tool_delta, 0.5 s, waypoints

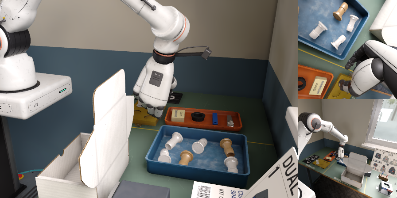R 49 371 893, 10 68 73, -41 70 -59, 22, tips 22 36 176, 22 97 178, 9 62 105, -14 57 94, -31 56 85. Base. Camera 478, 0 36 93, 100 0 0

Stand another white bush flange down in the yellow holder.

R530529467471527548500t500500500i500499500m500500500r500500500l500500500
